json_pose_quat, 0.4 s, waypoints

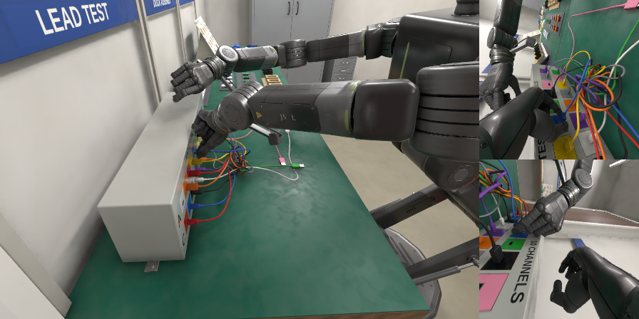R 728 -8 194, 84 33 -42, -17 91 37, 6, tips 17 32 106, 18 62 108, 6 43 74, -10 40 66, -21 39 59. L 655 81 96, 62 -2 -79, 0 100 -3, 5, tips 17 -33 124, 16 -60 126, 6 -45 63, -10 -43 56, -22 -42 51. Base. Camera 572 622 431, -2 -83 -56, -100 4 -2
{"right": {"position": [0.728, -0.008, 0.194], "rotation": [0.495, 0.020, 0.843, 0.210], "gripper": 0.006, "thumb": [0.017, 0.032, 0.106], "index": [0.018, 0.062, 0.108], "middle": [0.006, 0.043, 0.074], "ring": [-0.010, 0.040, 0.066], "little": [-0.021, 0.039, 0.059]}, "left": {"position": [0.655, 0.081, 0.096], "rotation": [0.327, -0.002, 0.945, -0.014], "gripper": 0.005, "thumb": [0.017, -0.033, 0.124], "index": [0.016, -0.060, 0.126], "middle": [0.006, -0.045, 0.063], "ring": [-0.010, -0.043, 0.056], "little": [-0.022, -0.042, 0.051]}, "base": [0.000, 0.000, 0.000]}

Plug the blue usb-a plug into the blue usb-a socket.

{"right": {"thumb": [0.017, 0.031, 0.107], "middle": [0.006, 0.043, 0.073]}, "left": {"rotation": [0.328, -0.003, 0.944, -0.013], "gripper": 0.010, "thumb": [0.017, -0.029, 0.124], "index": [0.016, -0.064, 0.126], "middle": [0.006, -0.044, 0.064], "ring": [-0.010, -0.042, 0.058], "little": [-0.021, -0.041, 0.051]}}
